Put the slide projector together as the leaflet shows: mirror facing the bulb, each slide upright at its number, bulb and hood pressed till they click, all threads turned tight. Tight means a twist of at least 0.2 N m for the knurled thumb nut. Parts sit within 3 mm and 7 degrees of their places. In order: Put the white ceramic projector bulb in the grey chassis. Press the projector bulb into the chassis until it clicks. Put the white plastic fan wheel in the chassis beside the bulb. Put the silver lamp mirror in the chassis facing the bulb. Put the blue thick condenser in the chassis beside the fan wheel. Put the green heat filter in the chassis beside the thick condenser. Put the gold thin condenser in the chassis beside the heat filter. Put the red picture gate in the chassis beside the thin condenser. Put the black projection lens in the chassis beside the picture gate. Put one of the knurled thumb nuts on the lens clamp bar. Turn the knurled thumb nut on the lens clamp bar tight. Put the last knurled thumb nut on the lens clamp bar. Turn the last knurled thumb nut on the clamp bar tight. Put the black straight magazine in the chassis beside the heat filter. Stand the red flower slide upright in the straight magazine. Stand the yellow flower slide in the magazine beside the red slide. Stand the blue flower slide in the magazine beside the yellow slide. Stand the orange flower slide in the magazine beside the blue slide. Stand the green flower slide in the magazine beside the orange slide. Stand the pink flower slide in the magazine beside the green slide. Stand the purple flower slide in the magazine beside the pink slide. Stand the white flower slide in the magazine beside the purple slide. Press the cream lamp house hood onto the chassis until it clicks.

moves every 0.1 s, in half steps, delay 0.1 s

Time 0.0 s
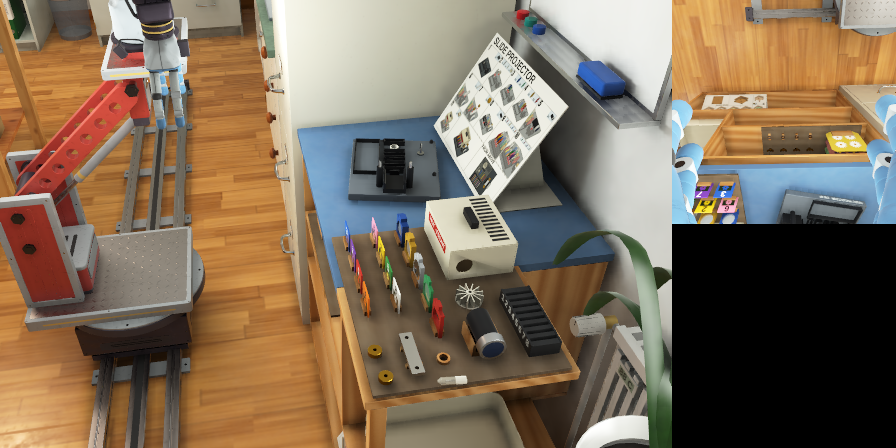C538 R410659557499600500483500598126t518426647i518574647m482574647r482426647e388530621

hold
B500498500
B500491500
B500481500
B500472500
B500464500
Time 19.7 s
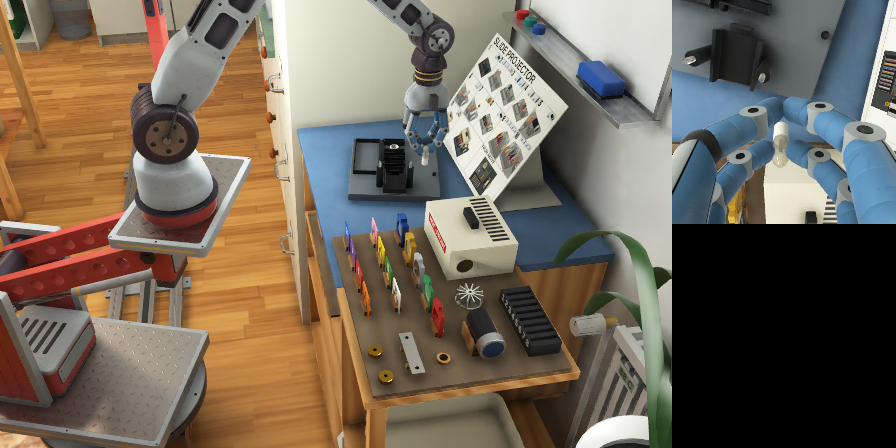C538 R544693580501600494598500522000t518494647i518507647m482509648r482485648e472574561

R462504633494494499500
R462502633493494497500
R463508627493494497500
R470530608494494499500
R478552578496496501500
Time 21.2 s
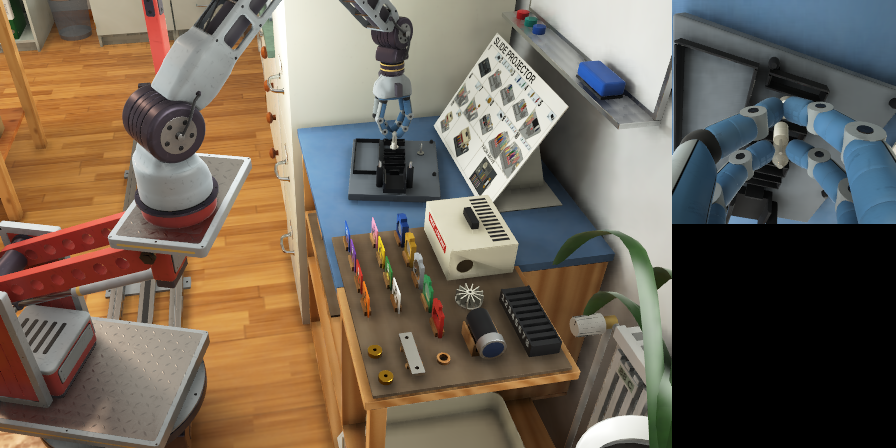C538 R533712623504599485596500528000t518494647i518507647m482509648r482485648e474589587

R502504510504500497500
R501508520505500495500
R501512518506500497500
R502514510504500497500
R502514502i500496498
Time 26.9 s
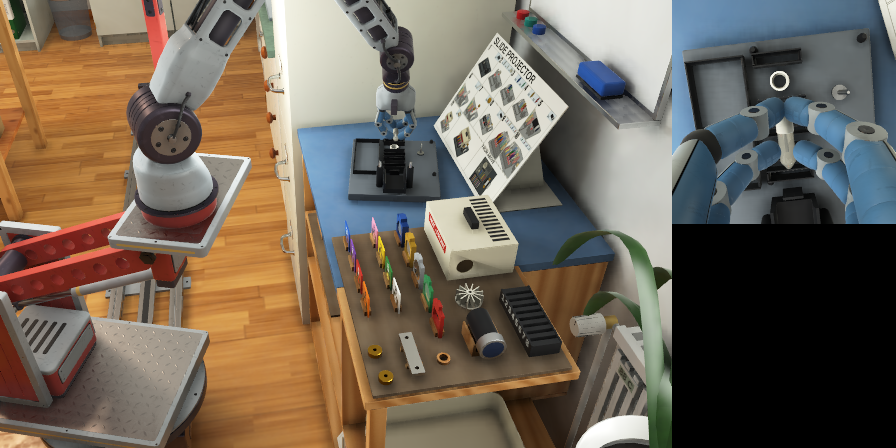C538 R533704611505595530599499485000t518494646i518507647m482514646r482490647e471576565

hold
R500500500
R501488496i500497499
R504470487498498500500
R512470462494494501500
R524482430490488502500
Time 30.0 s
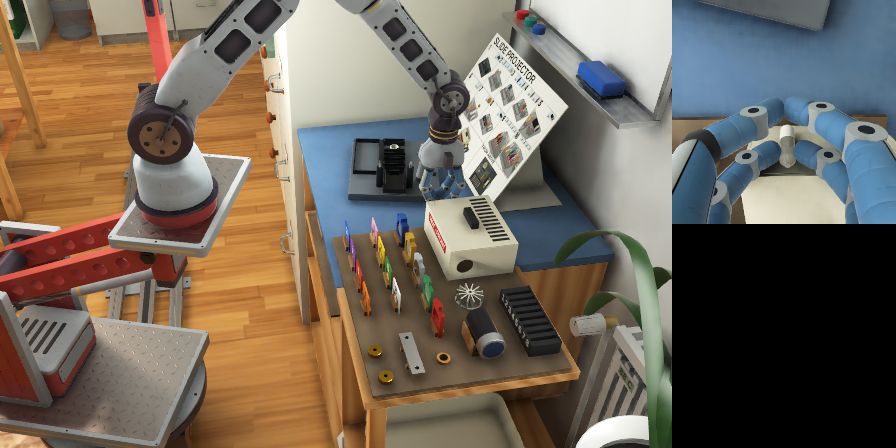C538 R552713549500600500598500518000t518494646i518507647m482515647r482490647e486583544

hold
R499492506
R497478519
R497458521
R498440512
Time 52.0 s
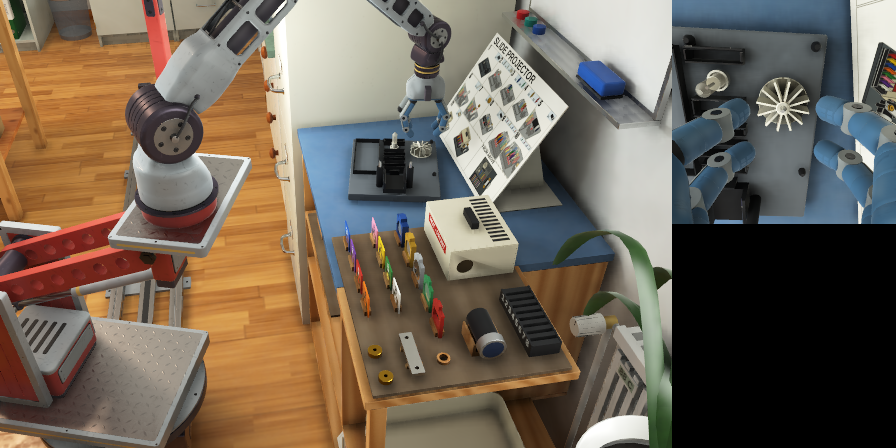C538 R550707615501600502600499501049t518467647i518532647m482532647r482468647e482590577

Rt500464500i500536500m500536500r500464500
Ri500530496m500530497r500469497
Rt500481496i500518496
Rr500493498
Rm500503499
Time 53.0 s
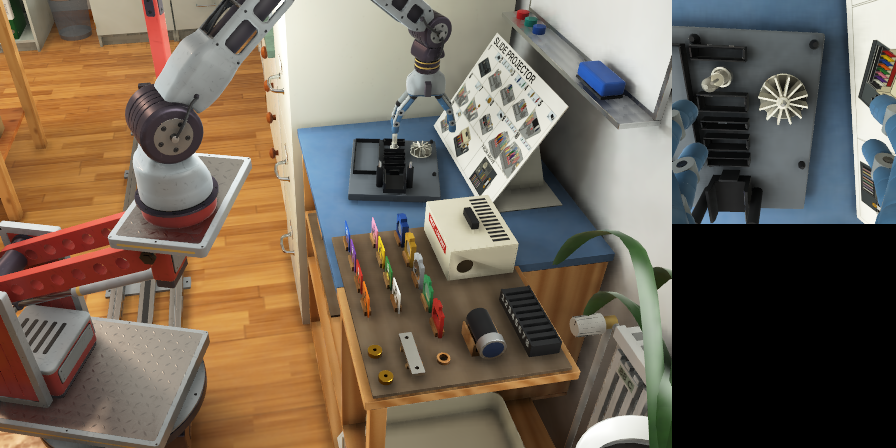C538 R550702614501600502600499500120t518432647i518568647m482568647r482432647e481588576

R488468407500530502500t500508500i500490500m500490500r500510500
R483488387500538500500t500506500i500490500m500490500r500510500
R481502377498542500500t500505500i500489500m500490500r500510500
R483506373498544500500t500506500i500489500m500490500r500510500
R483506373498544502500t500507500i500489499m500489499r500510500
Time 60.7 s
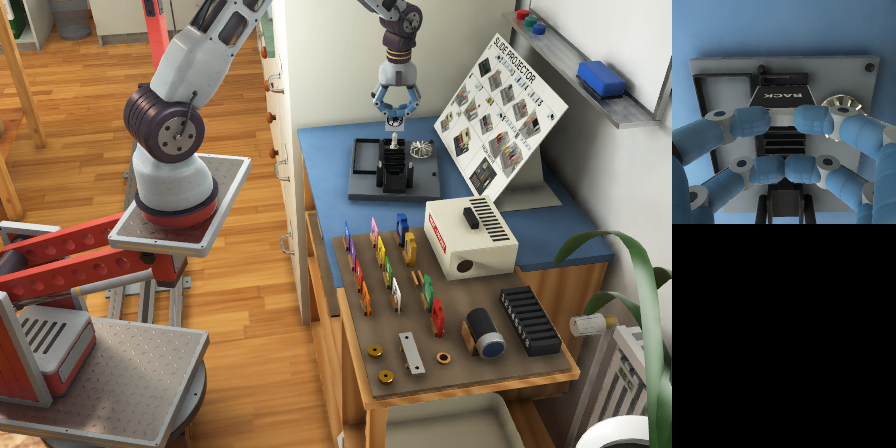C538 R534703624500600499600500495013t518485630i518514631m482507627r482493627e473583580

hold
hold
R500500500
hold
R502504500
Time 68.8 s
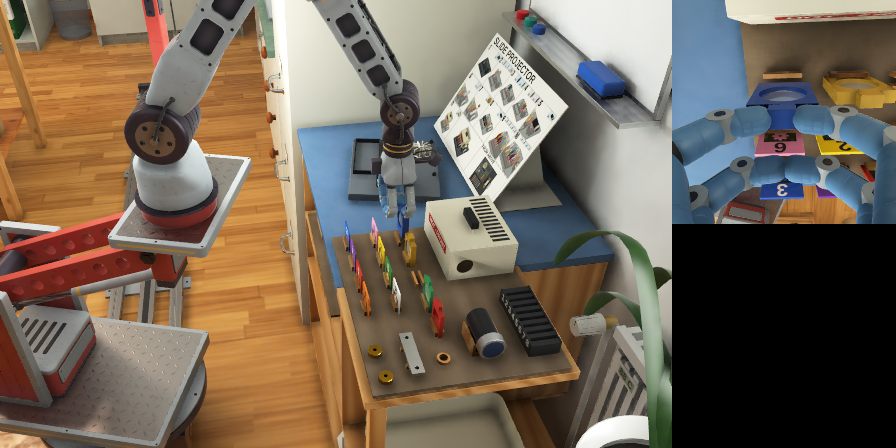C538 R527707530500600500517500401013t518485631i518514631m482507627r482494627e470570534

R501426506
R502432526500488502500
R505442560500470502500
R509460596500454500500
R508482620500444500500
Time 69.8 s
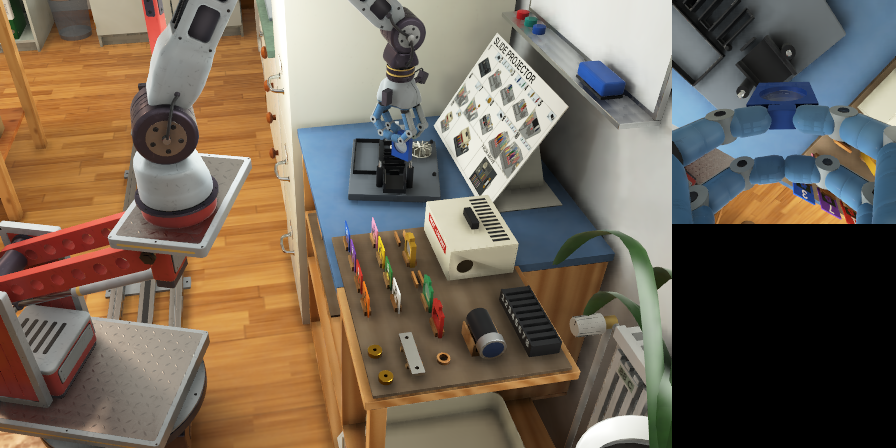C538 R530688574500600499578499438013t518485631i518514631m482507627r482494627e460565551

R510502632502436500500
R511510626502440500500
R507526612502448500500
R506546580502462500500
R504564542500480500500
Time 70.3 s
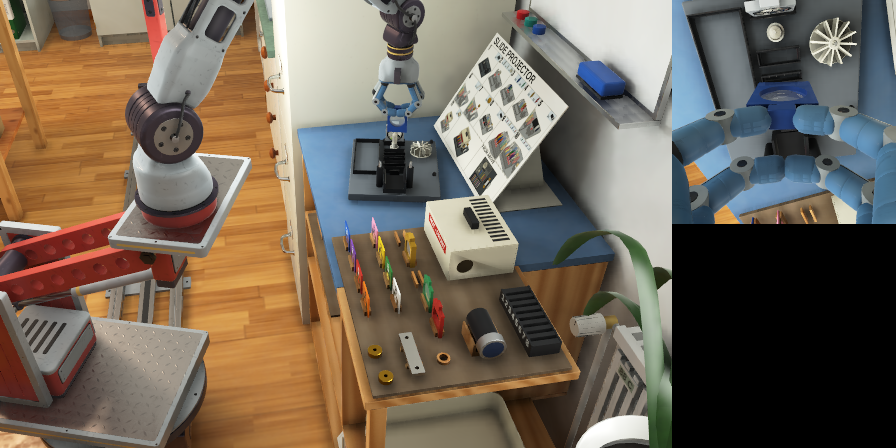C538 R533692607500600500599500487013t518485631i518514631m482507627r482494627e466573567

R502566514
R500558502502498500500
R498538498
R500518498
R500504500
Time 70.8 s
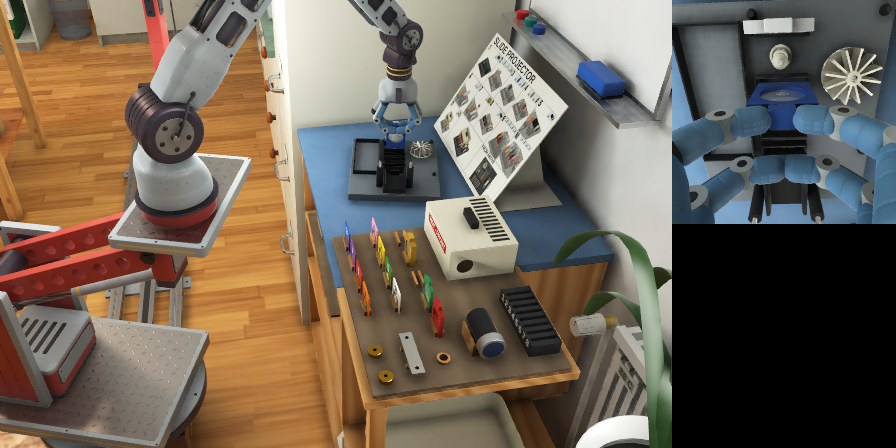C538 R533706610500600500600500493013t518485631i518514631m482507627r482494627e473580574

hold
hold
R500502500
R500506500500500502500
R498508500
R500508500
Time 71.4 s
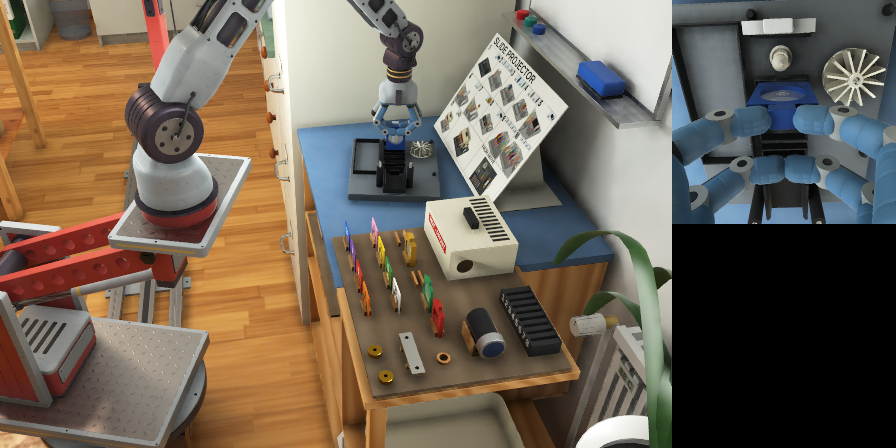C538 R533707610499600500600501493013t518485631i518514631m482507627r482494627e474581574

R500510500
R500510500
R500510498
R500510500
R500510500
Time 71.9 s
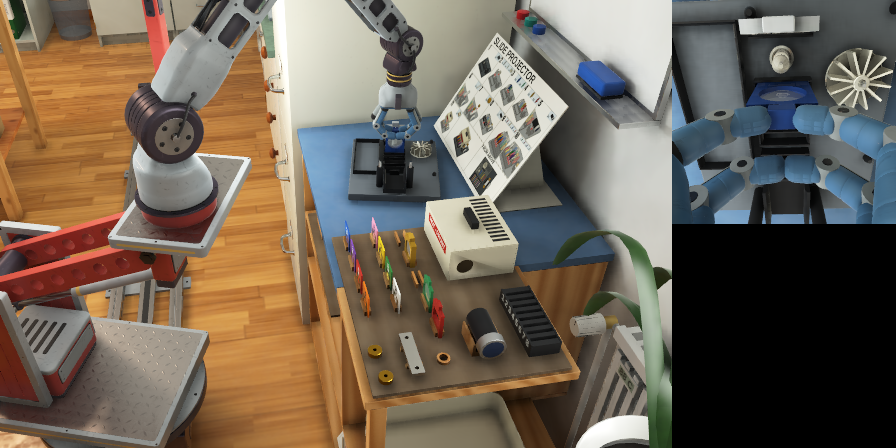C538 R533710610499600500600501493013t518485631i518514631m482507627r482494627e475582575

R500510500
R500508500
R500504500
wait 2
Rt500503499i500495498m500499500r500501500
Rt500500501i500499500m500499500r500501500
Rt500499500i500501500m500501500r500499500
hold
Rt500499499i500501499m500501499r500499499
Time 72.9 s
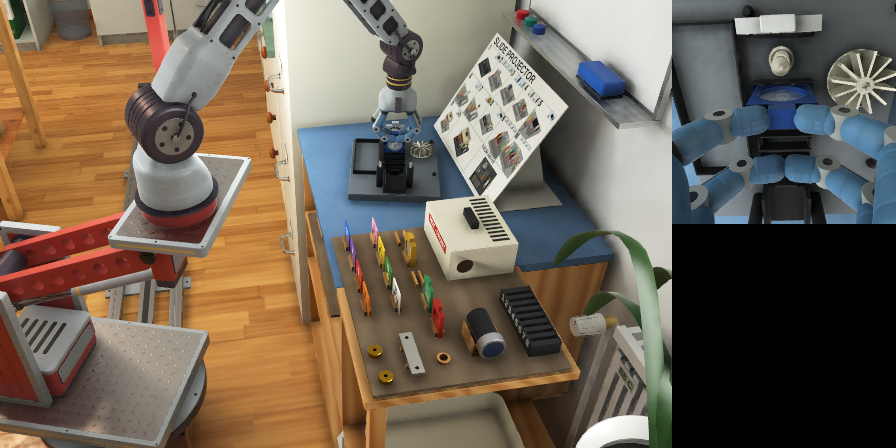C538 R533712610499600500600501493016t518483631i518515631m482507628r482493628e476583575

Rt500499500m500502500r500498500
Rt500495499i500505499m500505500r500495500
Rt500494500i500507500m500511502r500489502
Rt500496499i500505500m500510502r500489502
Rt500499500m500508502r500492502
Rt500501500m500504502
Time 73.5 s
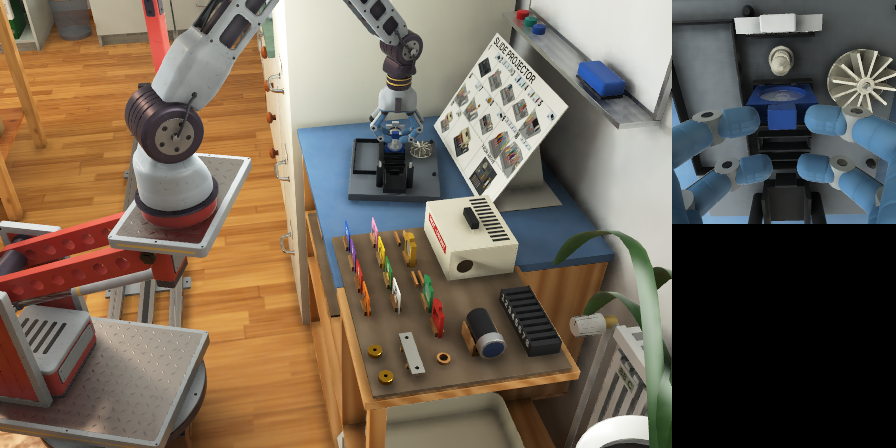C538 R533712610499600500600501493028t518477630i518521630m482518629r482482629e476583575

Rr500498501
R500488498m500501501
R499466496500502500500
R500454474500508500500
R502458433500520500500
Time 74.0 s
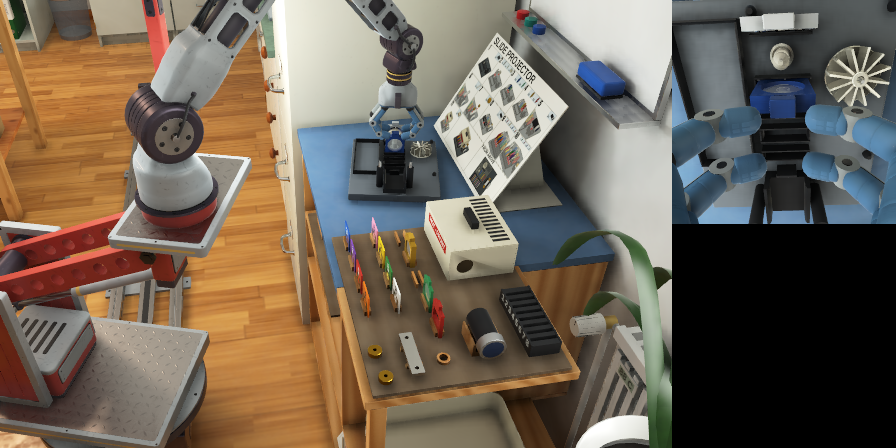C538 R533707609499600500600501492027t518478630i518522630m482520631r482480630e474581574

R504472396500530500500
R503486376500536500500
R504496368500540500500
R504498366500540500500
R504500366498540500500
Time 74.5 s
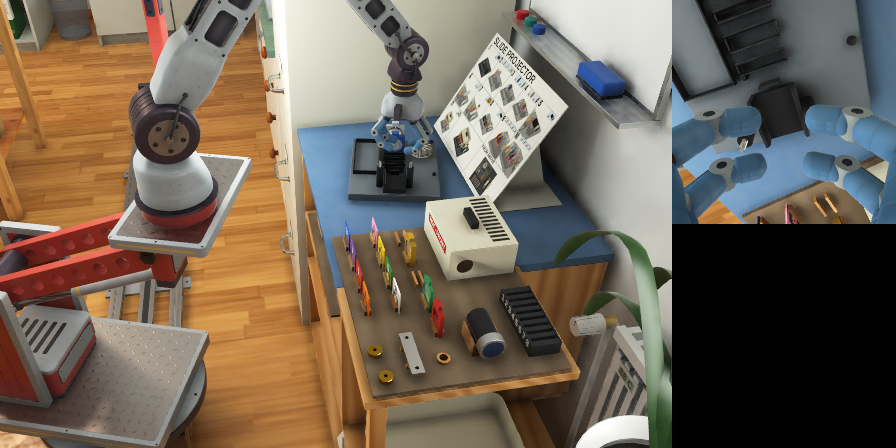C538 R534702579500600501592501462027t518478630i518522630m482520631r482480630e471573559

R504500366498540500500
R503500364498538500500
R503498364498538500500
R504498366498540500500
R504500366498540500500
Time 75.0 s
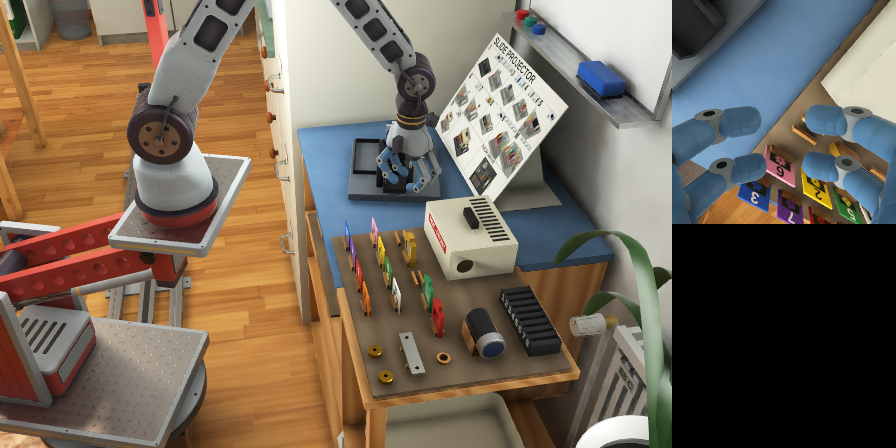C538 R534702542500600501573501431027t518479630i518522630m482520631r482480630e470570541

R504500366498540500500
R504500366498540500500
R503500364498538500500
R503500364498538500500
R504500368498538500500
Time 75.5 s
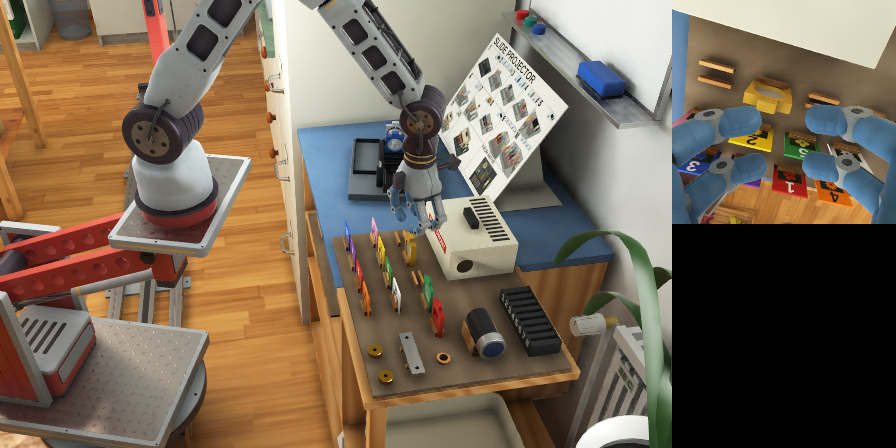C538 R535702506500600501542501409027t518479630i518522630m482520631r482480630e471572524

R503500376498538500500
R503508400498530500500
R501522439498518500500
R500524474
R501512492498502498500
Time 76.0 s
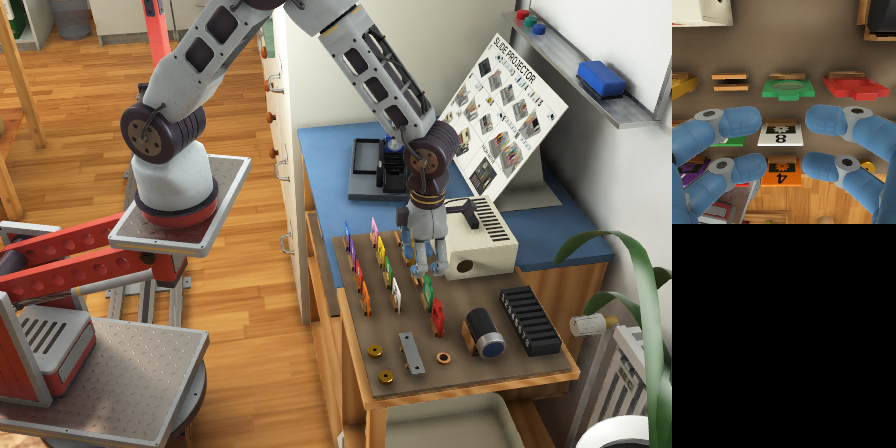C538 R535705480499600501517501402027t518479630i518522630m482520631r482480630e474577509

hold
hold
hold
R500514500
R498530500
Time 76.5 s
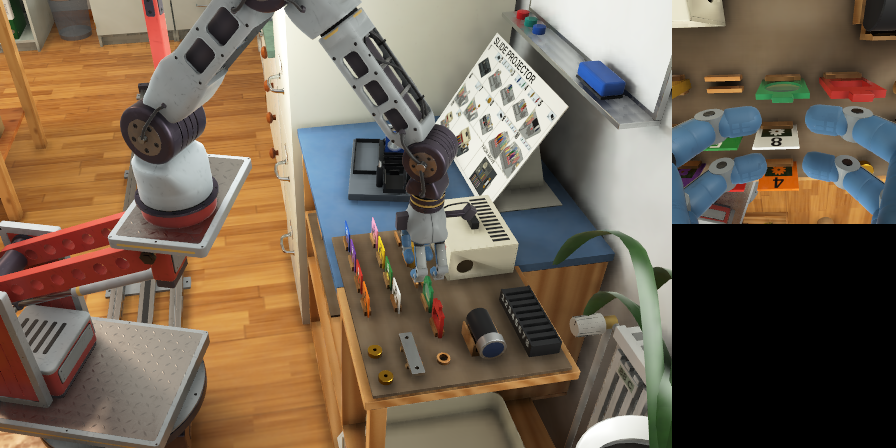C538 R535706480500600500517500401027t518479630i518522630m482520631r482480630e474577509

R498538500
R498534500
R498528500
R500522500
R500514500
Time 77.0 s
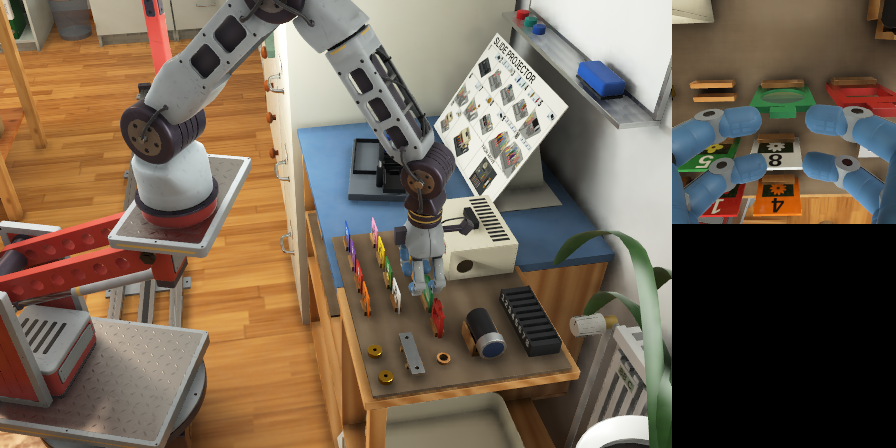C538 R535714480500600500517500401027t518479630i518522630m482520631r482480630e477581507

hold
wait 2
Rt500504500i500497500m500496500r500503500
Rt500505500i500493500m500495500r500504500
Rt500505500m500495500r500505500
Rt500503500m500495500r500504500
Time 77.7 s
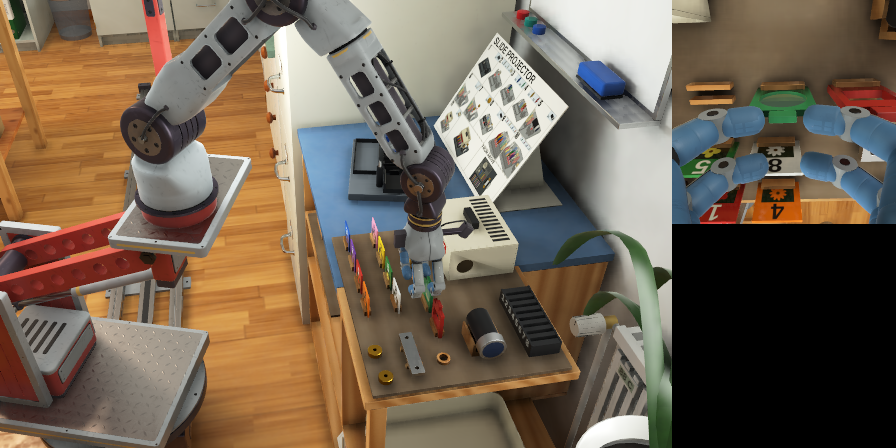C538 R535716480500600500517500401019t518483630i518518630m482517631r482482630e478582506

Rt500503500i500495500m500495500r500504500
Rt500498500i500499500m500499500r500500501
Rt500500499i500496498m500498498r500502499
Rt500503498i500494496m500495497r500505497
Rt500505497i500492496m500494496r500507496
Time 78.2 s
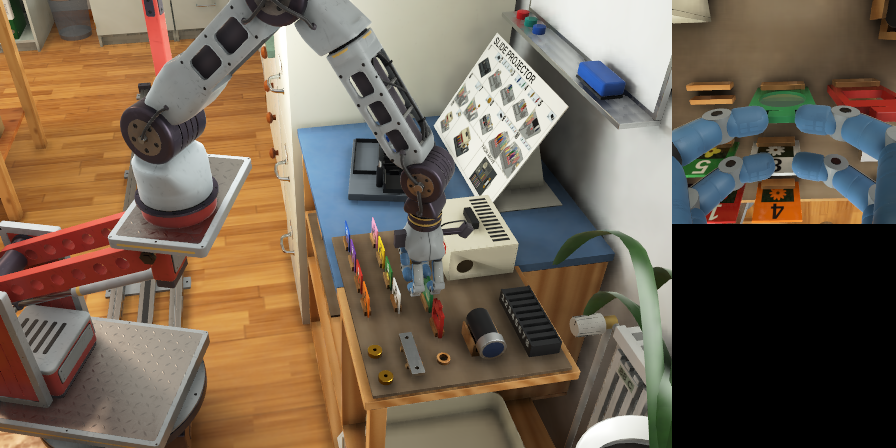C538 R535716480500600500517500401016t518483631i518515631m482513630r482486630e478582506

Ri500494497
Rt500506497i500492497m500495498r500505498
Rt500506498
Rt500506498i500491497m500497500
Rr500502500
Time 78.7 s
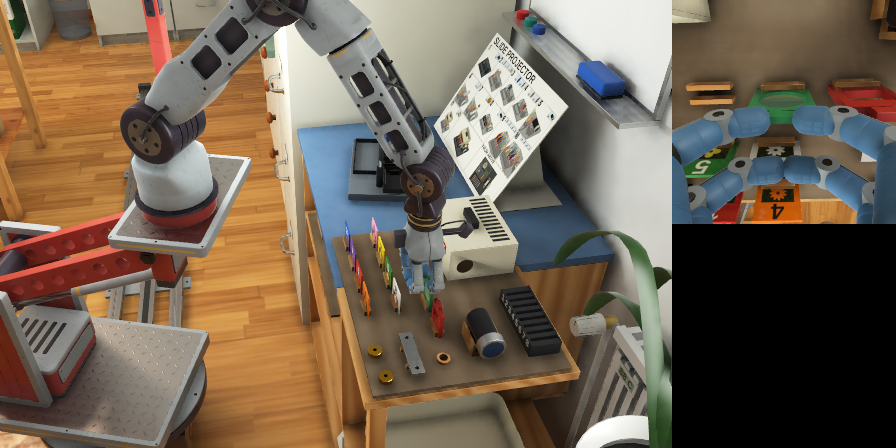C538 R535716480500600500517500401014t518484630i518514630m482506627r482493627e478582506

hold
R500488500
R500466500
R500444500
R500434502
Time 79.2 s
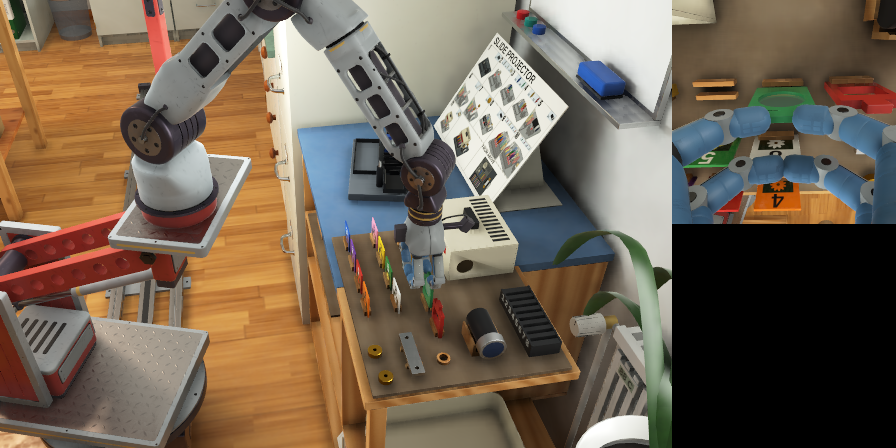C538 R535709480500600500517500401013t518484630i518513631m482506627r482493628e475579508

R501430506500498502500
R500426512500496502500
R500434536500488500500
R497452575500476500500
R498472608500468500500
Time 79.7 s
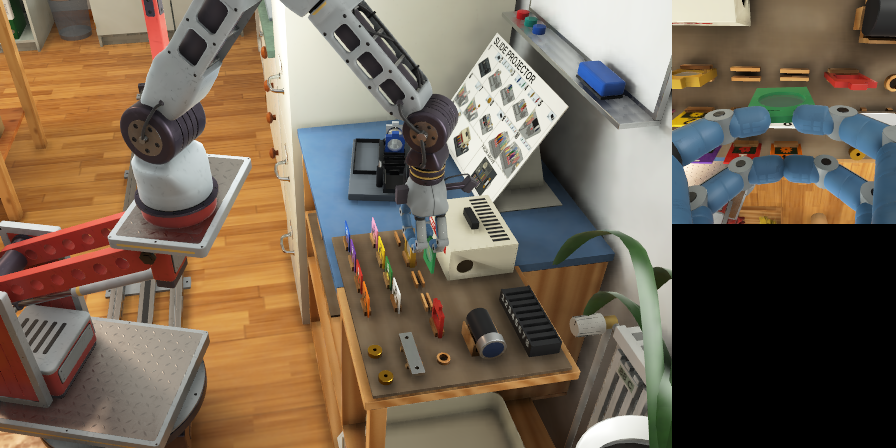C538 R535693486500600499524499403013t518484630i518513631m482506627r482493628e468572513

R497486624500462500500
R498494630500460500500
R496498630502460502500
R496498630502460502500
R496498630502460500500
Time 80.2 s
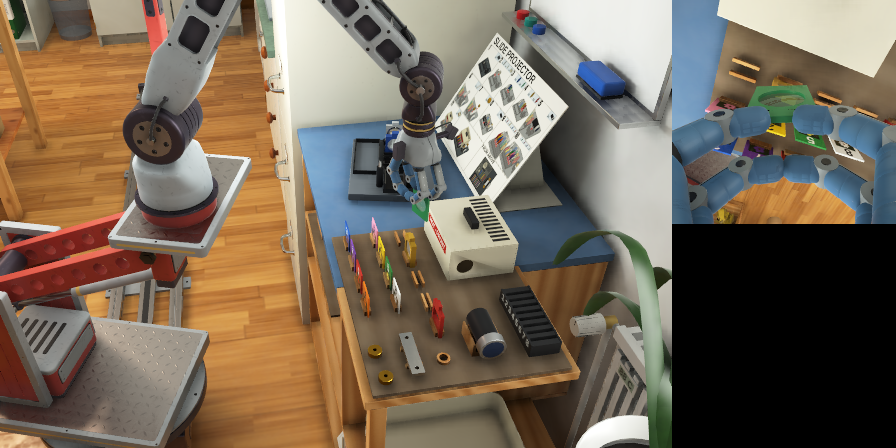C538 R534690520500600499556499417013t518484630i518513631m482506627r482493628e463566529

R498496632502460500500
R496496630502458500500
R496498630502458500500
R496498630502460500500
R498498632502460500500
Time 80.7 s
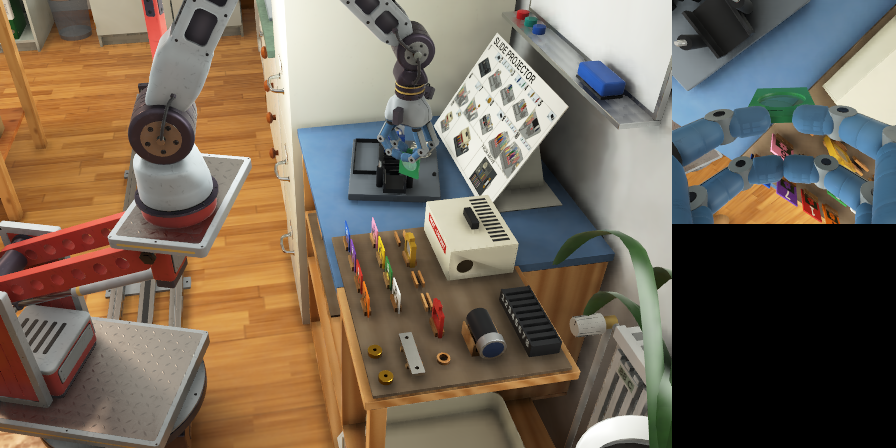C538 R534689555500600499583499445013t518484630i518513631m482506627r482493628e462565543

R498496632502460500500
R498496630500460500500
R496498630500460500500
R496508620502462500500
R497530602502468502500
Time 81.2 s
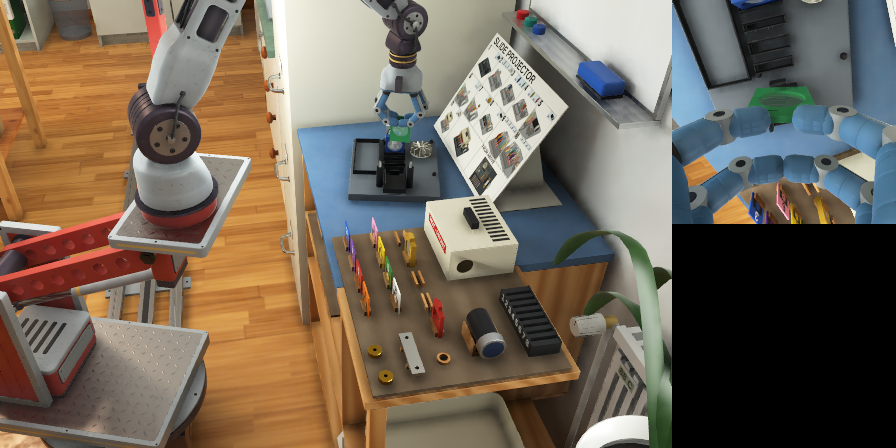C538 R533688590501600499598499479013t518484630i518513631m482506627r482493628e463568559

R498550569502478502500
R499564535502490500500
R500564510
R500558500
R500538498
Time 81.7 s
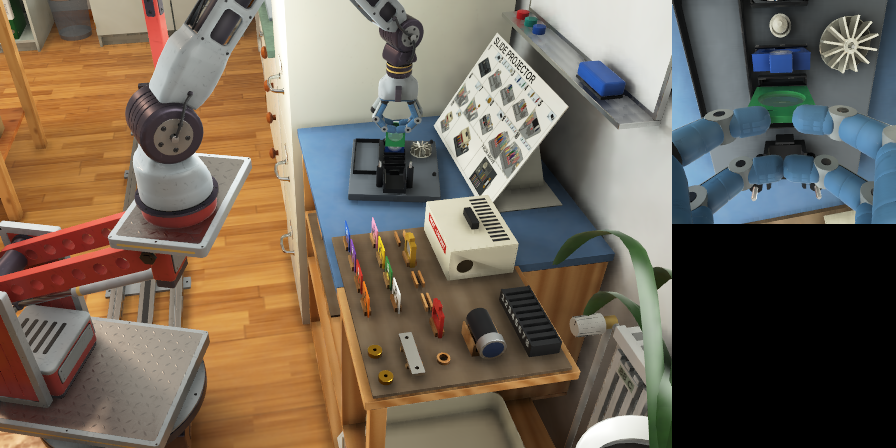C538 R533703603500600500600500493013t518484630i518513631m482506627r482493628e470576569

R500518498i500490495
R500504500
hold
hold
R500502500500498500500
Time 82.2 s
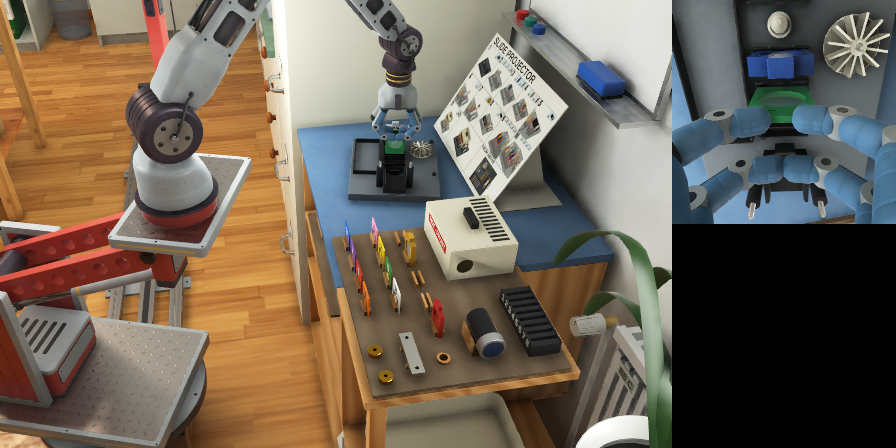C538 R533706603500600500600500493013t518484630i518513631m482506627r482493628e473578570

R502506500502498498500
R502510500502498498500
R500510500
R500510500
R500508500
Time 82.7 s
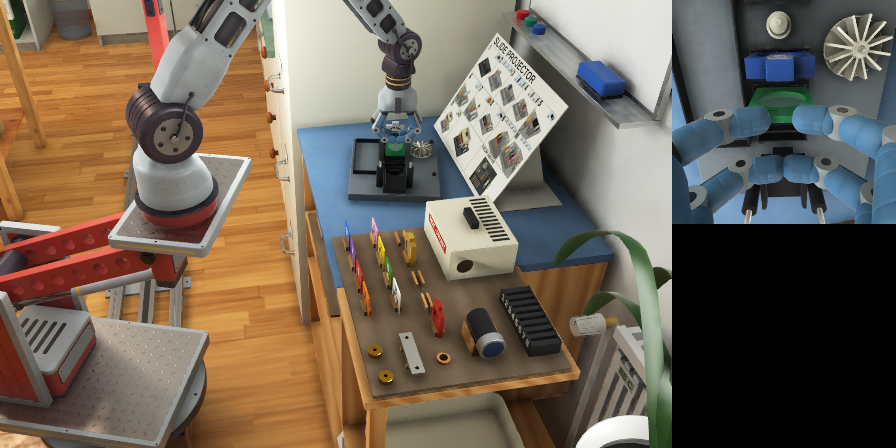C538 R533709603501600501600499494013t518484630i518513631m482506627r482493628e473579571

R500510500
R500510500
R500510500
R500510500
R500508500
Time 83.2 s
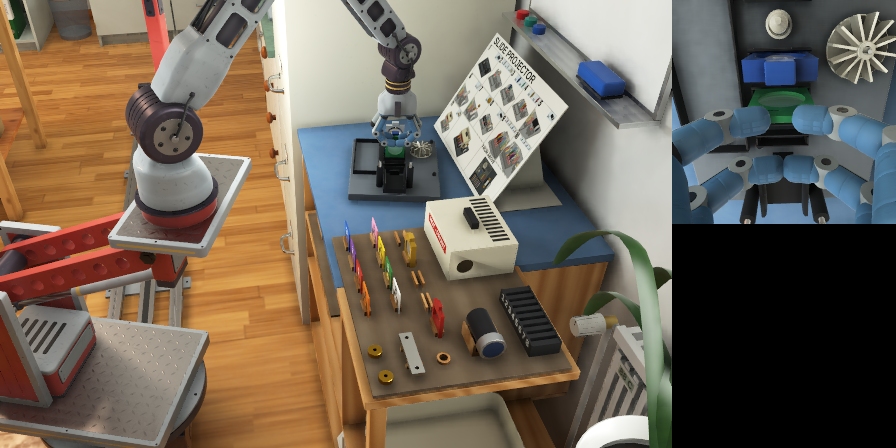C538 R533711603501600501600499494013t518484630i518513631m482506627r482493628e474580571

R500504500
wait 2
Rt500503499i500495498m500499500r500501500
Rt500499500i500499500m500499500r500501500
Ri500501500m500501500r500499500
hold
Rt500499500i500501500m500502500r500498500
Ri500501500
Rt500495499i500505499m500505500r500495500
Rt500494499i500507499m500511501r500490501
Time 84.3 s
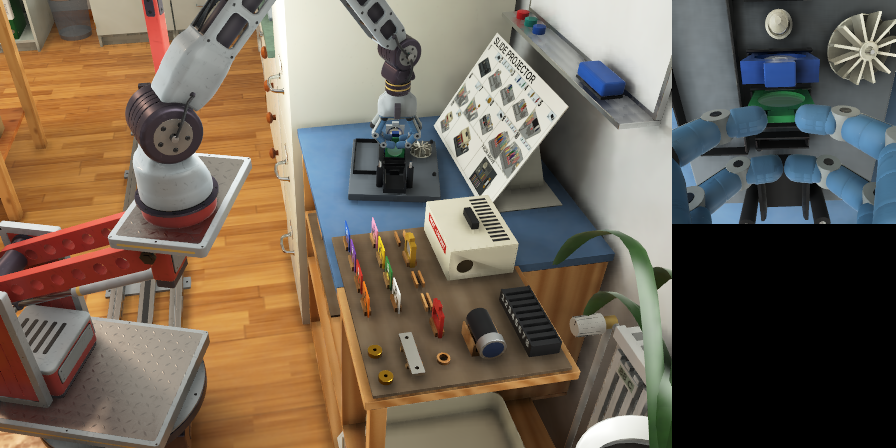C538 R533712603501600501600499494018t518482631i518516631m482508628r482491628e475581572

Rt500496500i500505500m500511502r500490502
Rt500500501m500509502
hold
Rt500502500r500498501
R500488498m500501501
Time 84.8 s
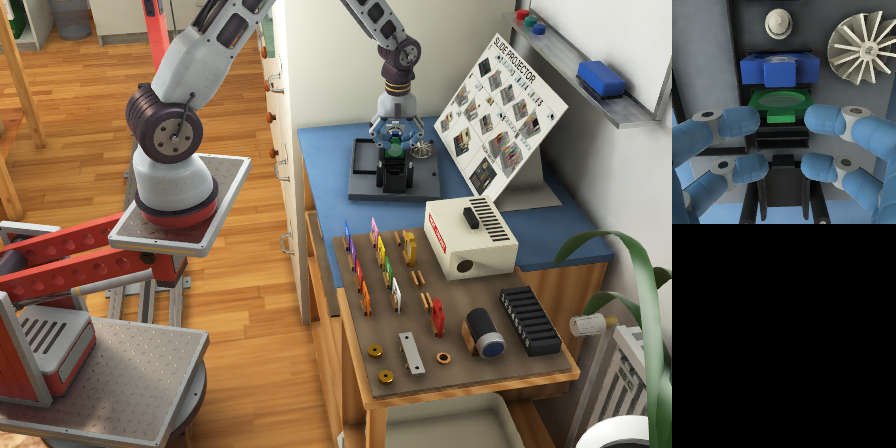C538 R533712603501600501600499494027t518478631i518521631m482520630r482480630e475581572

R501464496500502500500
R499452470500512500500
R497458428500530500500
R498472391500546500500
R496488371500556502500
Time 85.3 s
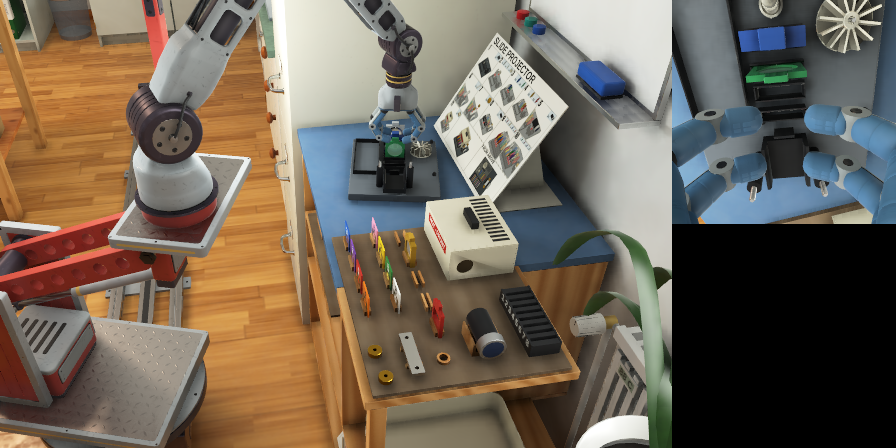C538 R532703592502600501598498479026t518479631i518521631m482521631r482479630e470573562

R495498361498560502500
R495500359498560502500
R495498361498560500500
R497498361498560500500
R497498359498560500500
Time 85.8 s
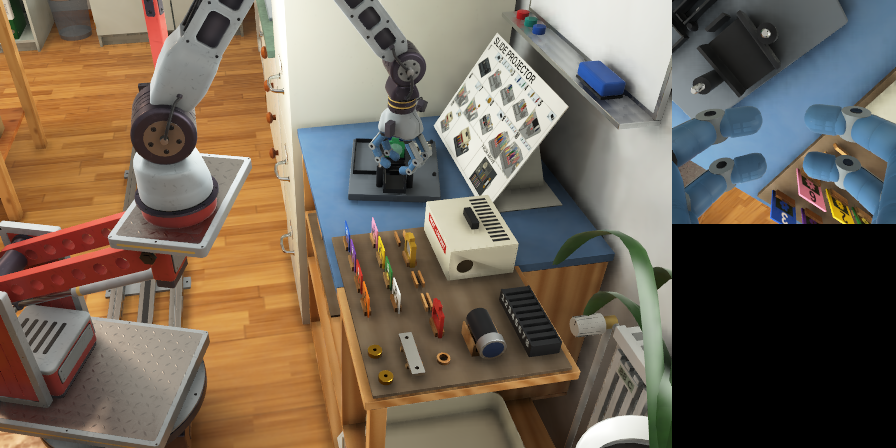C538 R531702559501600500575500434026t518479631i518521631m482521631r482479630e468569547

R495500359500560502500
R496498365500558502500
R496500371498554500500
R498508397498542500500
R498522436498526500500
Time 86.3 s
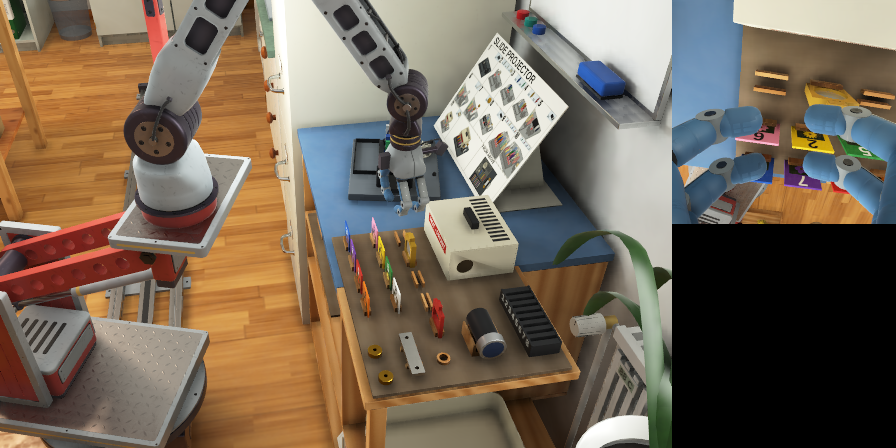C538 R529702522500600501530501405026t518479631i518521631m482521631r482479630e467568530

R499524470498514500500
hold
hold
hold
hold
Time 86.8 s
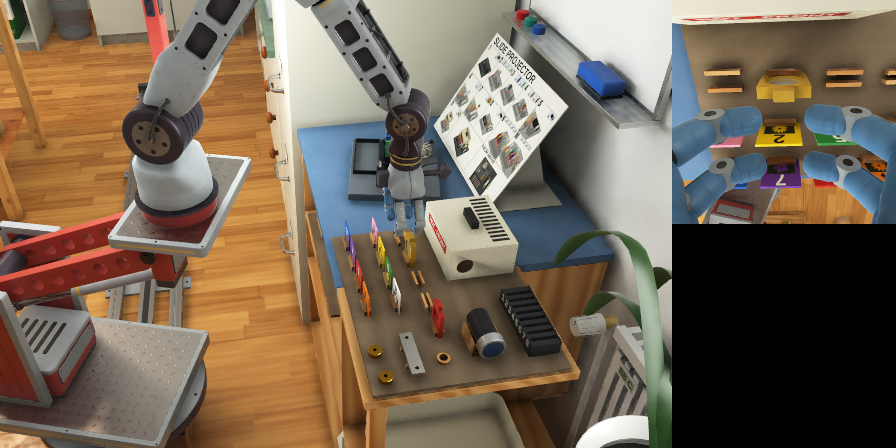C538 R529705513500600500517500401026t518479631i518521631m482521631r482479630e469570525

R502516500
R504532499
R504538499
R500534500
R500528500
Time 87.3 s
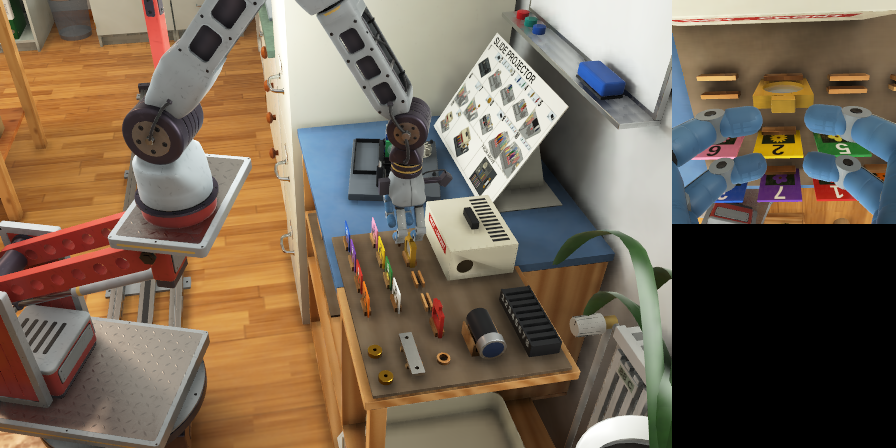C538 R530712513500600500518500402026t518479631i518521631m482521631r482479630e474574524

R500522500
R500512500
hold
hold
hold
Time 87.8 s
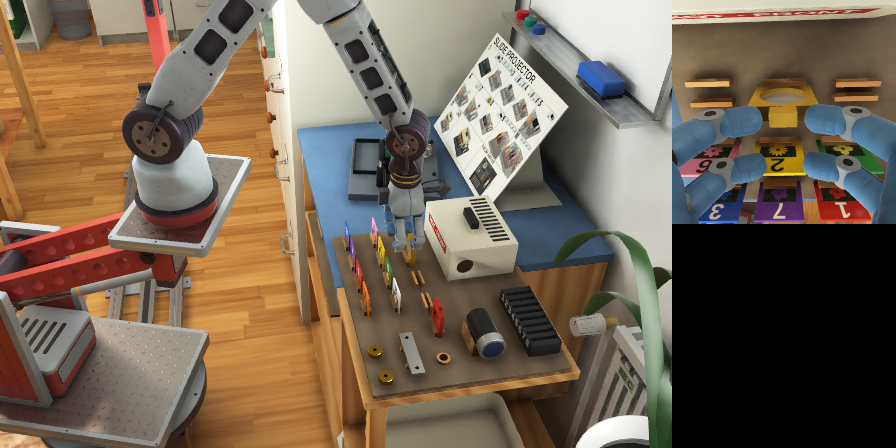C538 R530715513500600500518500402026t518479631i518521631m482521631r482479630e476576524

Rt500504500i500496500m500496500r500503500
Rt500505500i500494500m500495500r500505500
Rm500495500
Rt500503500i500494500m500495500r500505500
R500502500t500503500i500495499m500495500r500505500
Rt500499499i500498498m500499499r500501499
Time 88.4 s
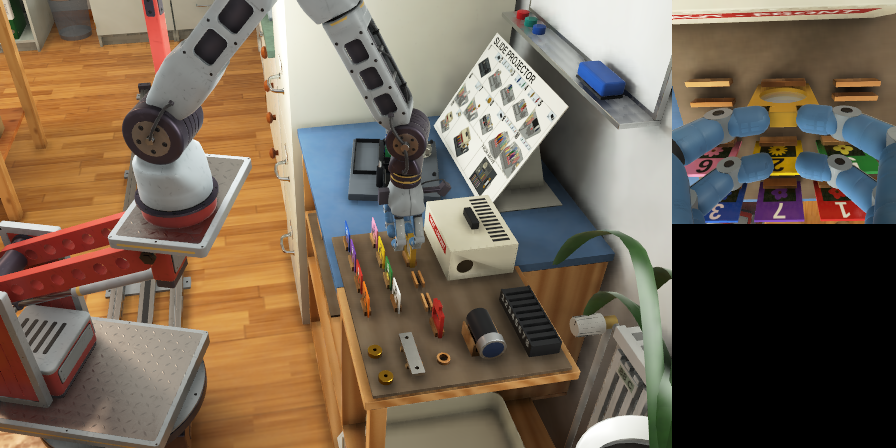C538 R530716513500600500518500402015t518484631i518515631m482514631r482486631e476576524

Rt500501498i500495497m500497498r500503498
R500500500t500503497i500492495m500495496r500505496
Rm500494497
Rt500506498i500491497m500494498r500506498
hold
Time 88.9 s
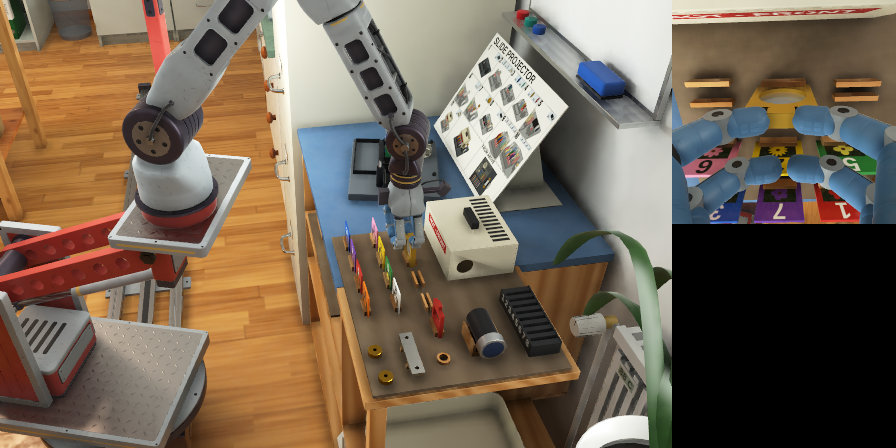C538 R530716513500600500518500402014t518484630i518513630m482508627r482491627e476576524

Rt500506498
Ri500491496
R500488500
R500464502500498500500
R500448528500486500500
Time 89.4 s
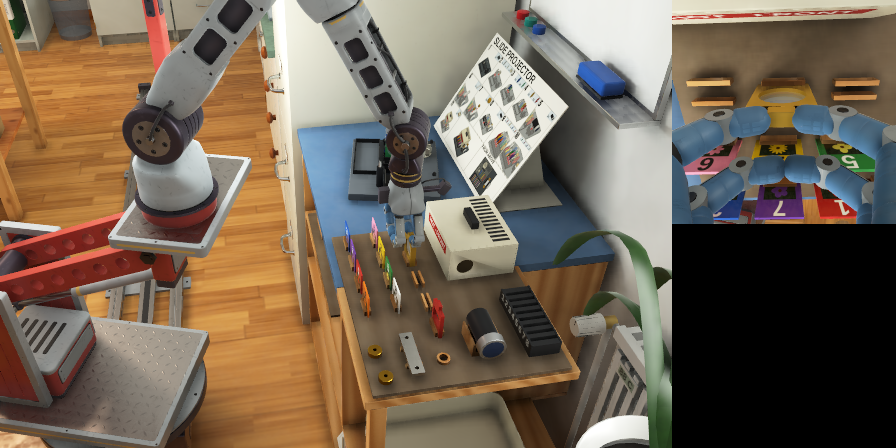C538 R530712513500600500518500402013t518484631i518513631m482507627r482493627e474574525

R503446572500468500500
R505450609500452500500
R503452625500444500500
R502454629500440500500
R502454631500440500500
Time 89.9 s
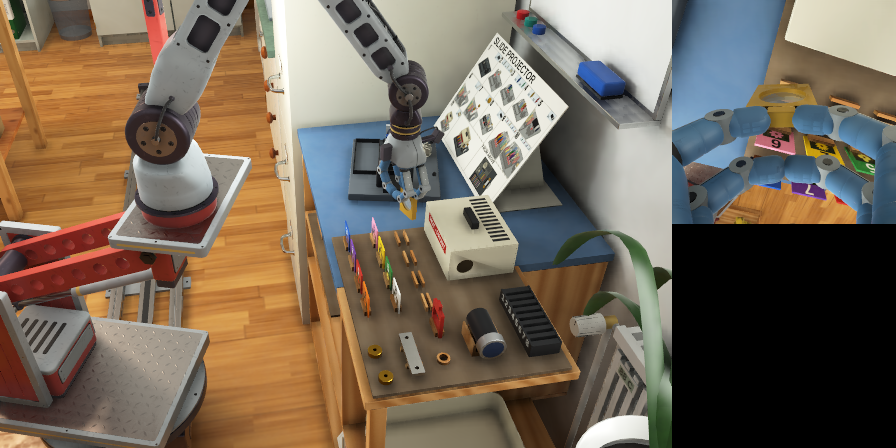C538 R530699541500600499558499418013t518484631i518513631m482507627r482493627e466567539

R504456633500440502500
R504456633502440502500
R504456631502440500500
R502454631502440500500
R504464629502440500500
